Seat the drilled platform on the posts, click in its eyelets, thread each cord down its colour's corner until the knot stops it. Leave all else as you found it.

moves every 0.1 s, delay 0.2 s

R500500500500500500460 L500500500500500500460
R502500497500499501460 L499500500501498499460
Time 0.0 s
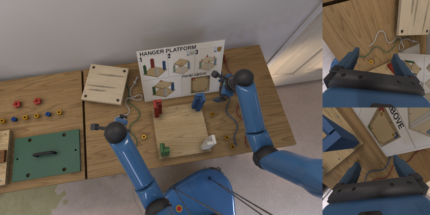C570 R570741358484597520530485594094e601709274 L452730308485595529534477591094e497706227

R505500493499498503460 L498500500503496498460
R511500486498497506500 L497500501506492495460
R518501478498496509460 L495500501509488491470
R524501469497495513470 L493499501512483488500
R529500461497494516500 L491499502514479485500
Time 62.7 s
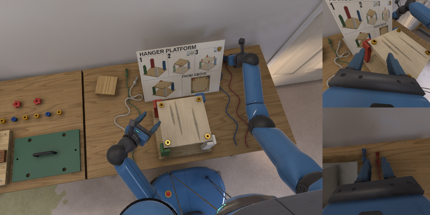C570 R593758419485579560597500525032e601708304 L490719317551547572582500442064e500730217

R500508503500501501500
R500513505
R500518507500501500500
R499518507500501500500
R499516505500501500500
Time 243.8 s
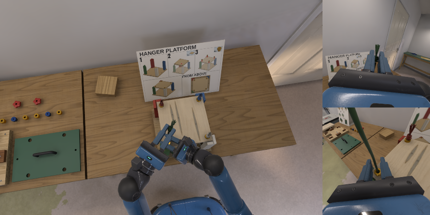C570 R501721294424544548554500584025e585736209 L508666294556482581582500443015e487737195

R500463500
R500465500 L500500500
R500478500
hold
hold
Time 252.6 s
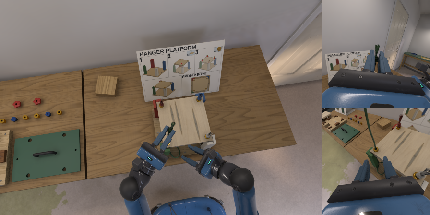C570 R524715280430555545554500584040e592738203 L508672294556481581582500443015e488738190

R484498510501500503500
R477497514502499504500
R471496518503500504500
R469496520503500504500
R471497518503500504500 L500500500
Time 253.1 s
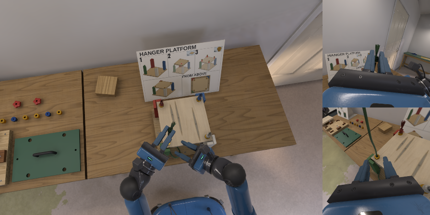C570 R515714285427551546554500584040e589738207 L508672294556481581582500443015e488738190

R475497515502500504500
R482497511502501503500
R489498506
R495499502501500501500
hold
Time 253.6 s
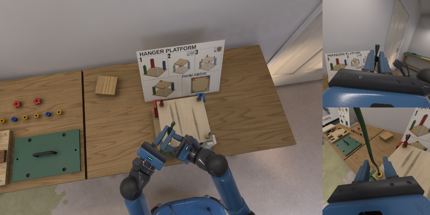C570 R502712294425545549554500584040e583735213 L508672294556481581582500443015e488738190

hold
R501500500500500500460
hold
hold
hold
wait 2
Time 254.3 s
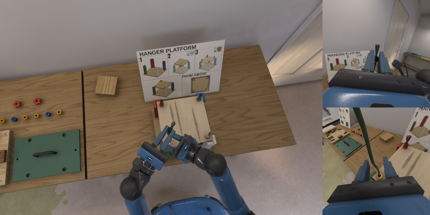C570 R501712294425544549554500584040e582735214 L508672294556481581582500443015e488738190

hold
hold
L500501500
R500503500 L500505500499500499500
R500509500 L500511499
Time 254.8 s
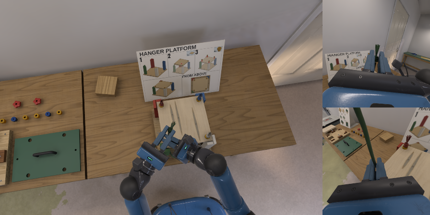C570 R501712294425544549554500584009e582735213 L508672294556481581582500443015e488738190

R500515500 L501516499
R500518499 L500519500501500500500
R500516499 L500515500
R500511500500500500517 L500509500
R500505500 L500505500
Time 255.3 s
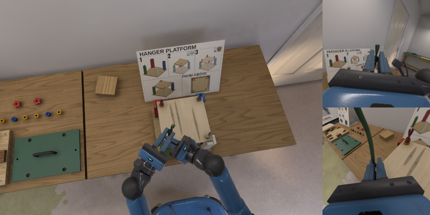C570 R501719294425544549554500584008e584736211 L508680294556481581582499443015e490739185

hold
hold
hold
hold
hold
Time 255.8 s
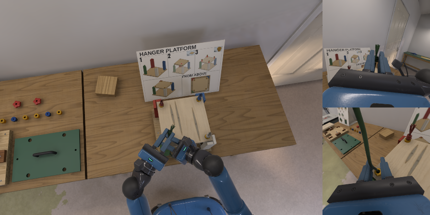C570 R501721294425544549554500584026e585736209 L508682294556481581582499443015e490739183

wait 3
R500491500
R500482500
R500479500
R501481500
R501488501
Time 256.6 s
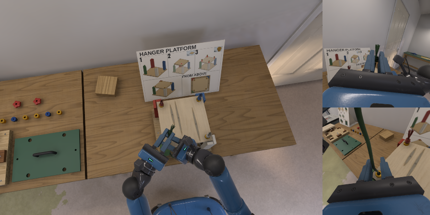C570 R501716294424544549554500584026e584736211 L508682294556481581582500443015e490739183

hold
hold
R500500499500500500475
hold
hold
hold
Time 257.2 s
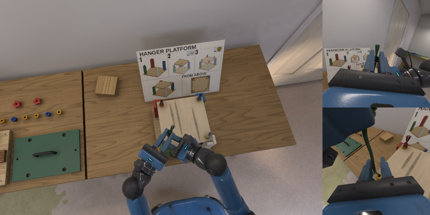C570 R502712294425544549554500584026e582735214 L508682294556481581582500443015e490739183

R500500500
hold
R500500500
R500504500 L500504500
R500509500 L500510499501500500500
R500515500 L500515499
R500518500 L500519500
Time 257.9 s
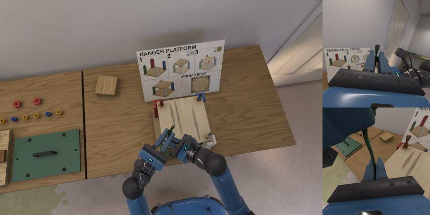C570 R501713294425544549554500584009e582735213 L508682294556481581582500443015e490739183

R500515499 L500515500
R500511499500500500516 L500509500501500500500
R500506500 L500505500
hold
hold
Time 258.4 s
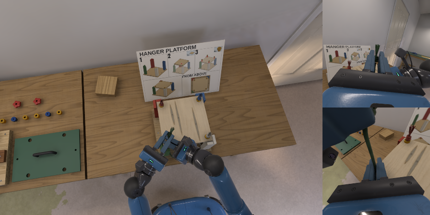C570 R501721294425544549554500584009e585736209 L508690294556479580582500443015e491739178

hold
hold
hold
hold
R500490500
R500481500500500501500
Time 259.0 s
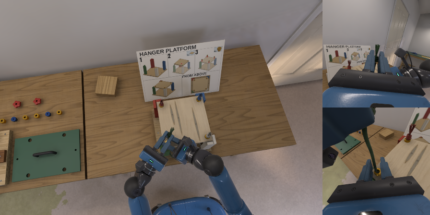C570 R501722294425544549554500584025e585736209 L508691294556479580582500443015e491739178

R500479499
R500481499
R500488500
hold
hold
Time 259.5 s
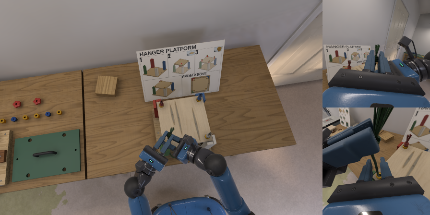C570 R501712294424543549554500584025e583735213 L508691294556479580582500443015e491739178

R500500499500500500475
hold
hold
hold
hold
hold
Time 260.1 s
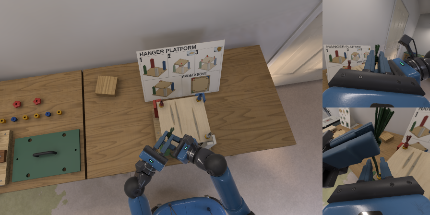C570 R501712294424543549554500584017e582735213 L508691294556479580582500443015e491739178

hold
R500504500 L500505499500500499500
R500509500 L500510499
R500514500 L501516499
R500518500 L501519500
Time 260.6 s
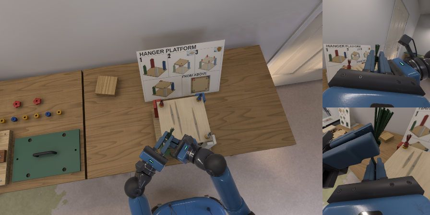C570 R501714294424544549554500584008e583735213 L508692294556479580582500443015e491740177

R500516500 L500515500
R501511500500500500517 L500509500
R500505500 L500505500500500499500
hold
R500500499
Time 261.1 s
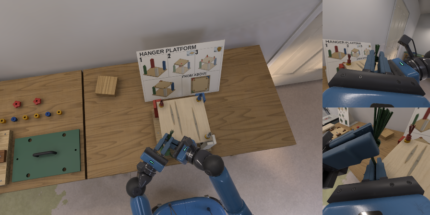C570 R501721294424543549554500584008e585736209 L508699294556479580582500443015e492740174

hold
hold
hold
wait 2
R506499497499500499515 L500501500
R513497492498500498500 L500504500
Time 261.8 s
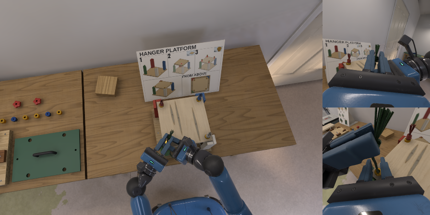C570 R501721294424544549554500584025e585737209 L508700294556478580582499443015e492740173

R524494485497500496500 L500508499501500500500
R533491479497500495500 L500511499
R537488477497500494500 L500514500501500500500
R535487477497500494500 L500516500
R526490483498500496500 L499517500
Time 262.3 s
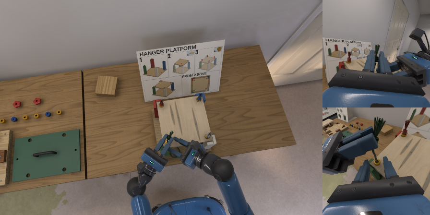C570 R511719288427549547554501584040e589738206 L508703294556477580582499443015e493740172

R516494490498500497500 L499517500501500500500
R507497495 L499515499
R502498499 L499513499
L500509499
L500505500
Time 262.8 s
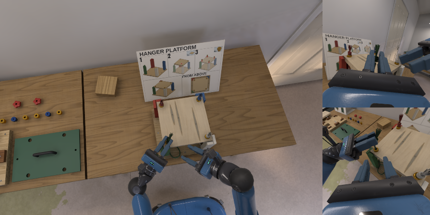C570 R524714280430556545555500584040e591738204 L507712294556476580582500443015e493740170

L500502500
hold
hold
hold
hold
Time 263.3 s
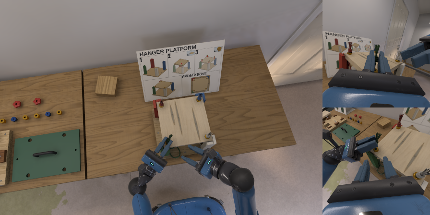C570 R524714280430556545554500584040e591738204 L507715294556476580582500443015e493740170

hold
L500502499
L500506499
L499510498
L499512498
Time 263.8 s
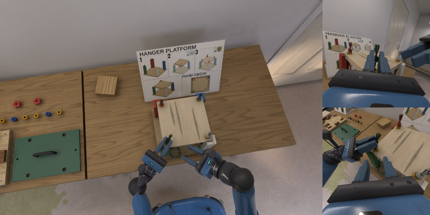C570 R524714280430556545554500584040e591738204 L507716293556476580582500443015e493740170

L499510498
L499507499500500500515
hold
hold
hold
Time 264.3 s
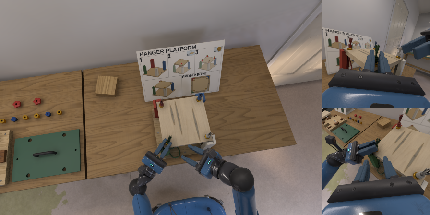C570 R524714280430556545554500584040e591738204 L507720293556476579582500443015e493740169

hold
hold
hold
hold
hold
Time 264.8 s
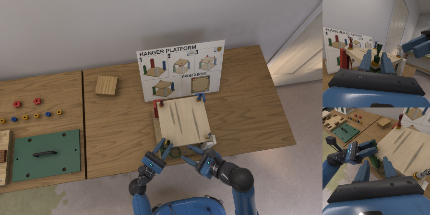C570 R524714280430556545554500584040e591738204 L506721293556476580582500443030e493740168

R500497499500499499510 L498499497
R501493499499498499500 L495497493
R501488498498497498500 L491492487
R502485497498495496500 L489488482499501501520
R503484496498494496500 L490483480498504504500
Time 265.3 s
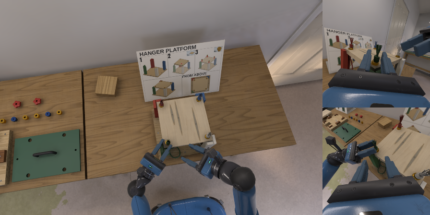C570 R524712279430557543553501585050e590738206 L505720290556476580582500443030e494740167

R504484496498495496500 L493481481495507508500
R504487497499496496500 L497486485489508513500
R503491498499497497500 L499491490484508518500
L499495495479505520500
L497499497476501521500
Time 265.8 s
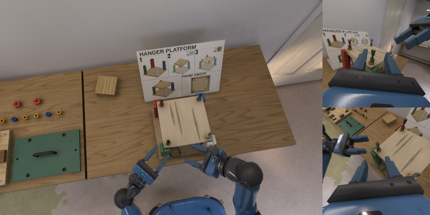C570 R526704277431564535545499589050e586734217 L501712281566496575575505434050e495739167

L495499497475496519500
L492497497476491517500
L492495497479488513500
L493494498483487509500
L495495498489489505500
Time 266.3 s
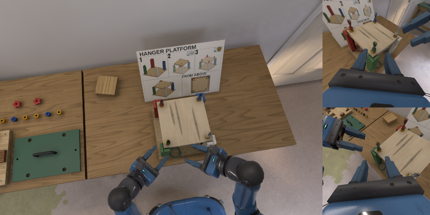C570 R526704277431564534544500590050e585734219 L499711279556546569576503435050e487739185

L497497499494493503500
L499499499497497501500
hold
hold
hold
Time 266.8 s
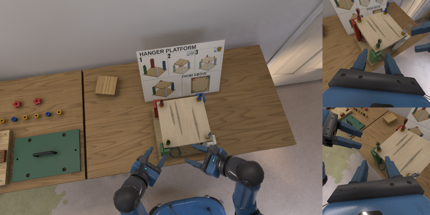C570 R526704277431564534544500590050e585734219 L496709278539564566586499449050e486736195

hold
hold
L500500501
hold
L501500500
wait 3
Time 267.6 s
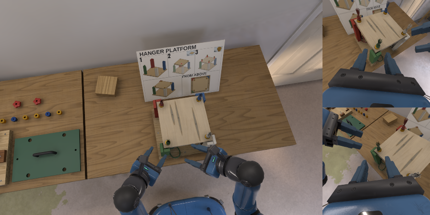C570 R526704277431564534544500590050e585734219 L496709278540564566586499449050e486736195

hold
hold
hold
hold
hold
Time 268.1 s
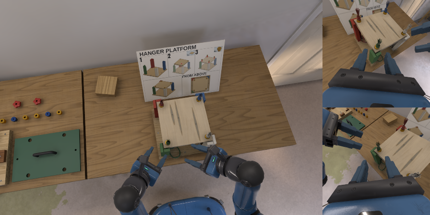C570 R526704277431564534544500590050e585734219 L496709278540564566586500449050e486737195

hold
hold
hold
hold
hold
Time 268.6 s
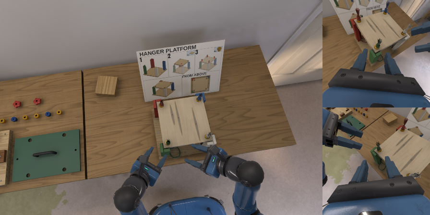C570 R526704277431564534544500590050e585734219 L496709278540564566586499449050e486737195

hold
hold
hold
hold
hold
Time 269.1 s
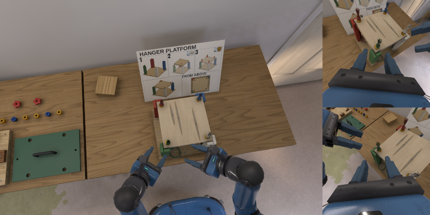C570 R526704277431564534544500590050e585734219 L496709278540564566586499449050e486737195

done
